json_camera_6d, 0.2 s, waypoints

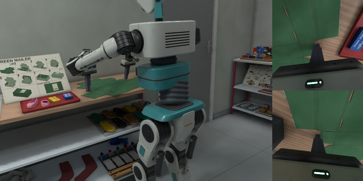R -88 -110 1795, -17 86 49, -71 24 -66, 0. L -341 -5 1489, -5 94 35, -62 24 -75, 0. Base. Camera 1253, -6 -96 -28
{"right": {"position": [-0.088, -0.110, 1.795], "rotation": [0.681, 0.461, -0.569, -0.712, 0.236, -0.662], "gripper": 0.000}, "left": {"position": [-0.341, -0.005, 1.489], "rotation": [0.785, 0.251, -0.567, -0.618, 0.244, -0.748], "gripper": 0.000}, "base": [0.000, 0.000, 0.000]}

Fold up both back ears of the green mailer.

{"right": {"position": [-0.054, -0.104, 1.783], "rotation": [0.673, 0.349, -0.652, -0.736, 0.229, -0.638], "gripper": 0.000}, "left": {"position": [-0.349, -0.012, 1.523], "rotation": [0.683, 0.300, -0.666, -0.730, 0.230, -0.644], "gripper": 0.000}, "base": [0.000, 0.000, 0.000]}
